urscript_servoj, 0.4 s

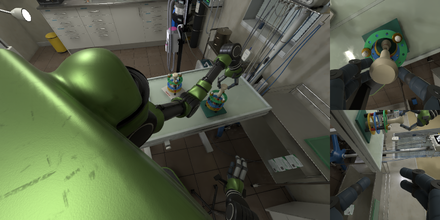R joints -25 -36 144 0 -68 1, 408 -72 197, 90 40 -17, 16 7 99, 49, tips 0 -34 145, 12 33 146, -12 33 146. L joints 8 46 75 34 -99 131, 722 253 250, -3 2 -100, 60 -80 -3, 37, tips 0 27 145, 12 -28 147, -12 -27 146. Torso joints 655. Base. Head 52 57. Camera 77 56 812, 34 43 -84, 79 -62 0
servoj([-0.4322, -0.6197, 2.5096, -0.0038, -1.1859, 0.0117]) # right
rq_move(155) # right
set_thumb([0.000, -0.034, 0.145]) # right
set_index([0.012, 0.033, 0.146]) # right
set_middle([-0.012, 0.033, 0.146]) # right
servoj([0.1391, 0.8096, 1.3110, 0.5870, -1.7312, 2.2918]) # left
rq_move(179) # left
set_thumb([0.000, 0.027, 0.145]) # left
set_index([0.012, -0.028, 0.147]) # left
set_middle([-0.012, -0.027, 0.146]) # left
set_torso([0.655])
set_base([0.000, 0.000, 0.0000])
set_head([0.9065, 0.9873])

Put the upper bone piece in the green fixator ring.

servoj([0.1410, 0.8012, 1.3045, 0.5865, -1.7199, 2.2825]) # left
rq_move(210) # left
set_thumb([0.000, 0.019, 0.143]) # left
set_index([0.012, -0.020, 0.145]) # left
set_middle([-0.012, -0.019, 0.144]) # left
set_base([0.000, 0.000, -0.0002])
